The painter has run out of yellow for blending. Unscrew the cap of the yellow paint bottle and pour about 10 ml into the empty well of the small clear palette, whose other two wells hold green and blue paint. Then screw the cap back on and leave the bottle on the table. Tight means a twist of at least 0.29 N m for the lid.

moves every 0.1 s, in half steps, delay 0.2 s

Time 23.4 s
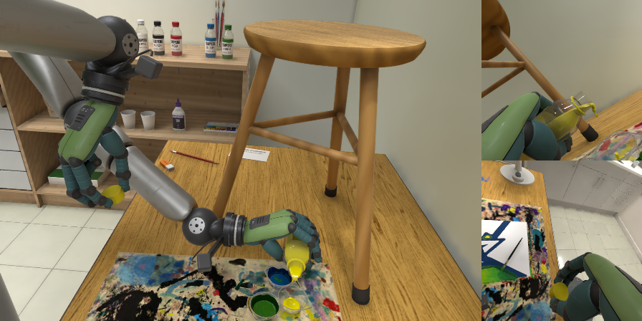C529 R453577360525597505439520424022t516528624i525564625m507567625r490543556l478542551e413501312 L539618371580557484442582503004t516469622i521445623m504455622r487448621l472433609e421575421

hold
hold
hold
hold
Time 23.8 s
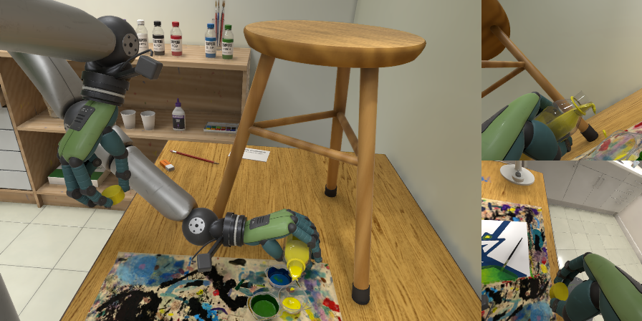C529 R453577360525597505439520424022t516528624i525564625m507567625r490543556l478542551e413501312 L539618371580557484442582503004t516469622i521445623m504455622r487448621l472433609e421575421

hold
hold
hold
hold
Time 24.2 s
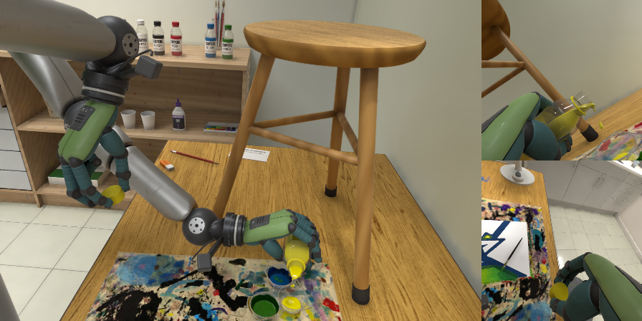C529 R453577360525597505439520424022t516528624i525564625m507567625r490543556l478542551e413501312 L539618371580557484442582503004t516469622i521445623m504455622r487448621l472433609e421575421

hold
hold
hold
hold
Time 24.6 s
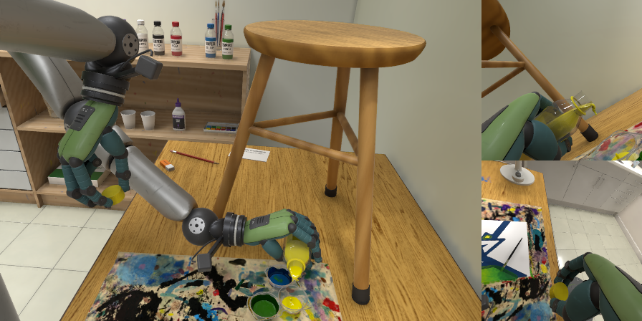C529 R453577361525597505439520424022t516528624i525564625m507567625r490543556l478542551e413501312 L539618371580557484442582503004t516469622i521445623m504455622r487448621l472433609e421575421

hold
L500500498496500502500
L500500498490500503500
L500500498483500504500
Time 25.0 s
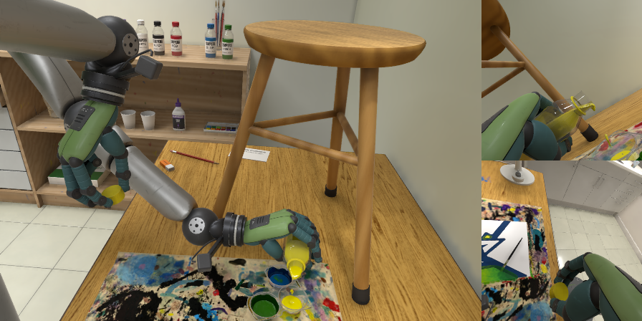C529 R453577360525597505439520424022t516528624i525564625m507567625r490543556l478542551e413501312 L539618371580557484442582503004t516469622i521445623m504455622r487448621l472433609e421575421

L500500496475500503500
L498500496471500505500
L499500494469500505500
L499502494471500507500
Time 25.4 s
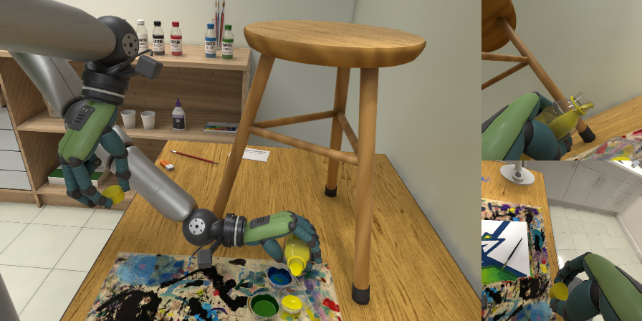C529 R453577361525597505439520424022t516528624i525564625m507567625r490543556l478542551e413501312 L539618370579556477441580493004t516469622i521445623m504455622r487448621l472433609e422574420

L499502492473500505500
L499502494479500504500
L500500496488500503500
L500500498
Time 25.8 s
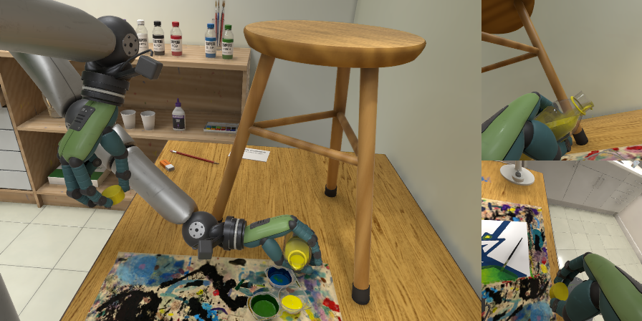C529 R453577360525597505439520424022t516528624i525564625m507567625r490543556l478542551e413501312 L538618369577553465438574475004t516469622i521445623m504455622r487448621l472433609e423572419

hold
hold
hold
hold
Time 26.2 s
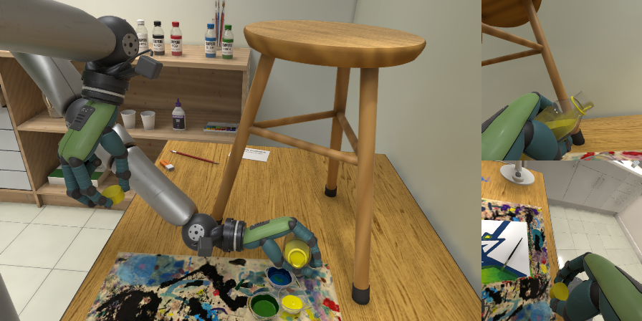C529 R453577361525597505439520424022t516528624i525564625m507567625r490543556l478542551e413501312 L538618368577551462437572471004t516469622i521445623m504455622r487448621l472433609e424572418

hold
hold
hold
hold
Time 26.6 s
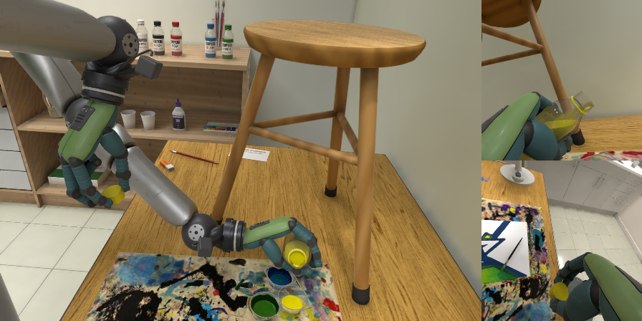C529 R453577361525597505439520424022t516528624i525564625m507567625r490543556l478542551e413501312 L538618368577551462437572471004t516469622i521445623m504455622r487448621l472433609e424572418

L496496496496500502500
L491490493490500503500
L481480488483502504500e476526519
L470474485477504504500
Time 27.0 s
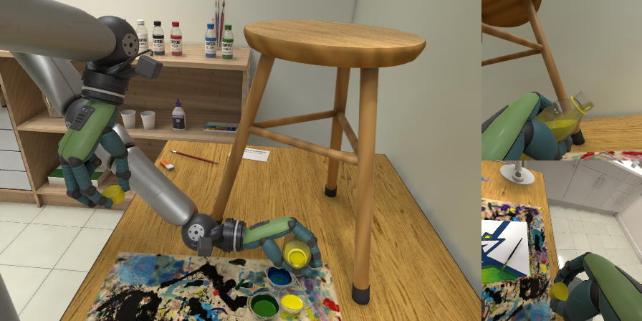C529 R453577361525597505439520424022t516528624i525564625m507567625r490543556l478542551e413501312 L538618368577551461437572470004t516469622i521445623m504455622r487448621l472433609e423572419

L452472483471508505500
L437474485469512507500
L423482489471518507500
L412488492475522507500
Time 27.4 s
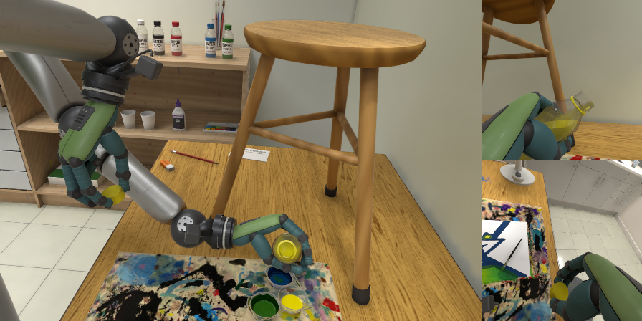C529 R453577360525597505439520424022t516528624i525564625m507567625r490543556l478542551e413501312 L531613364574546451434564461004t516469622i521445623m504455622r487448621l472433609e415580423

L406492492475526505500
L405492489473528505500
L405494489473528507500
L405494489475528507500
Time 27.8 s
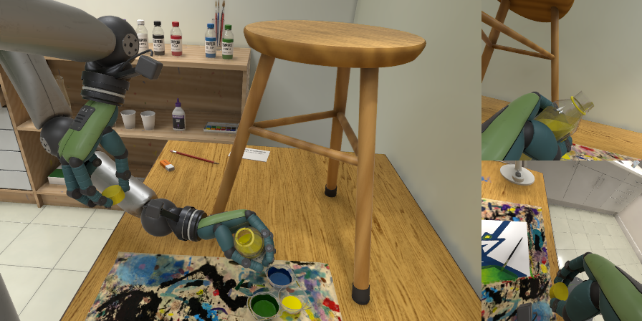C529 R453577360525597505439520424022t516528624i525564625m507567625r490543556l478542551e413501312 L512610361562538432425552460004t516469622i521445623m504455622r487448621l472433609e399590433

L407494490475528505500
L405496489473528505500
R500502500 L407496490475528507500
R502506500 L409496490475528507500
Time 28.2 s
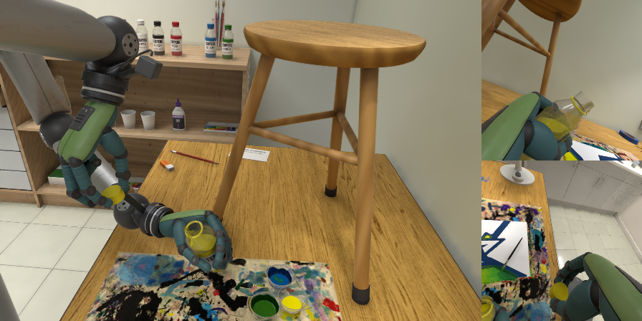C529 R453577360525597505439520424022t516528624i525564625m507567625r490543556l478542551e413501312 L491608358545526414415541468004t516469622i521445623m504455622r487448621l472433609e391592449

R502512500 L418498493477524506500
R504514502 L432500494479520504500
R502512500 L450498494486516502500
R502510500 L470498497492510501500
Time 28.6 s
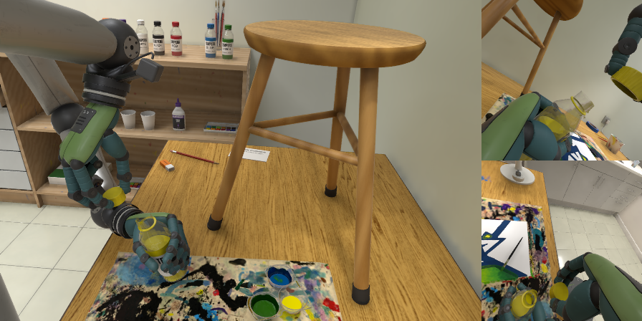C529 R453578361525597505439520424022t516528624i525564625m507567625r490543556l478542551e413502313 L471607355527511404408532478004t516469622i521445623m504455622r487448621l472433609e392590462

hold
L498500500500502500500
hold
hold
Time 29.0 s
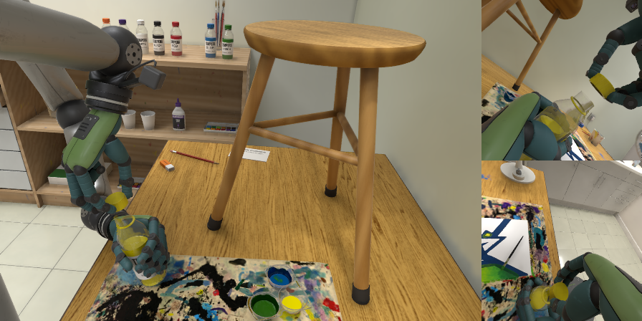C529 R454580361525597505439520424022t516528624i525564625m507567625r490543556l478542551e414503313 L463607354519503402406529483004t516469622i521445623m504455622r487448621l472433609e393589465

hold
hold
hold
hold
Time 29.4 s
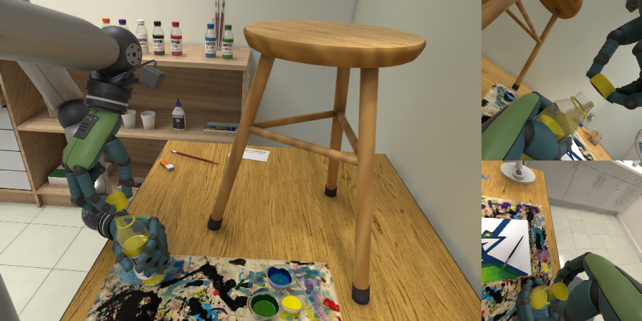C529 R454580361525597505439520424022t516528624i525564625m507567625r490543556l478542551e414503313 L463607354519504402406529483004t516469622i521445623m504455622r487448621l472433609e394589466

Rt505540481i496479492
hold
hold
Re501484508
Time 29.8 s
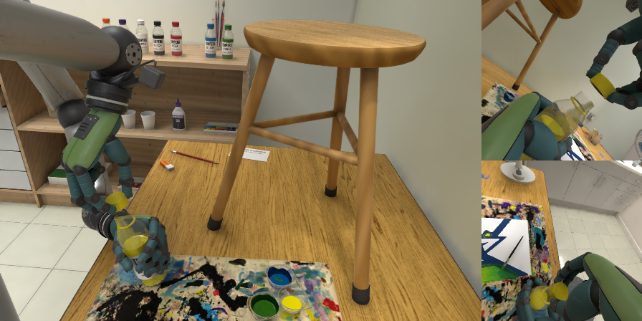C529 R454580361525597505439520424022t516528624i525564625m507567625r490543556l478542551e414503313 L463607354519504402406529483004t516469622i521445623m504455622r487448621l472433609e394589466

Re502468514
Re502464516
R502504500
R504510500e502510502
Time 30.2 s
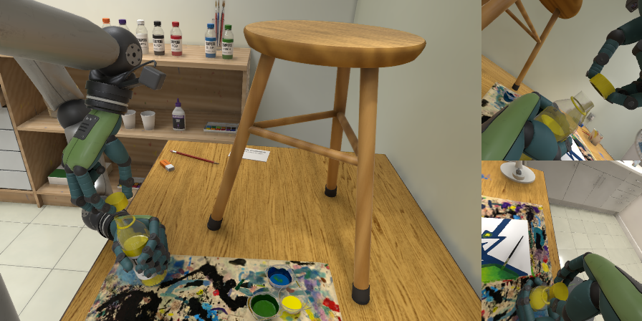C529 R454580361525597505438520424022t516529624i525564625m507567625r490543556l478542551e414500314 L463607354519504402406529483004t516469622i521445623m504455622r487448621l472433609e394589466

R506516501e502526498
R506518501e502530500
R506520501e502530500
R506522501e502528502
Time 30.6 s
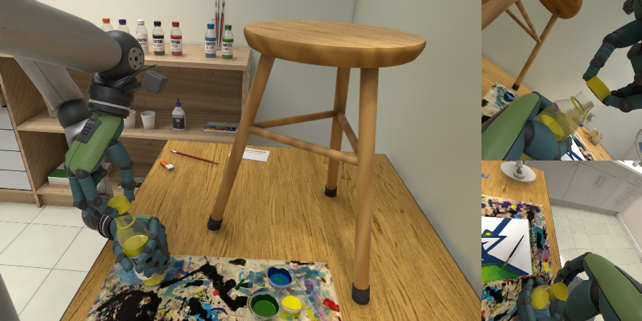C529 R455582361525597505439520424022t516529624i525564625m507567625r490543556l478542551e414500316 L463607354519504402406529483004t516469622i521445623m504455622r487448621l472433609e394589466

R504520500e502516504
R504516500500502500500e503504508 Lt504471489i499515495m500502499r501503499l501503499
R504514500504516500500e502506504
R502512498510536501500
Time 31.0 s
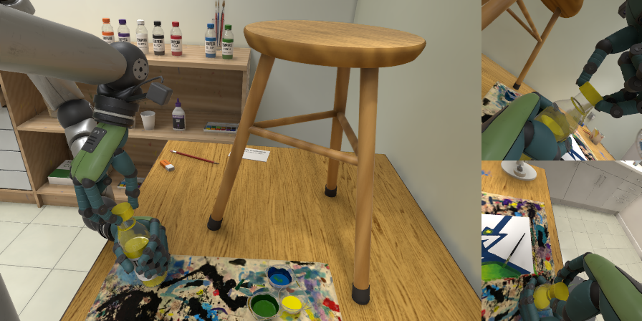C529 R456585361525597505439520424022t516528624i525564625m507567625r490543556l478542551e414505316 L463608354519504402406528483004t515469622i521445623m504455622r487448621l472433609e394589466

R502510498518564502500 Li498516494r500502499l501501500
R502510498524586503500 L498486496
R502510498526596505500
R502510498528600505500t511540481m498478490
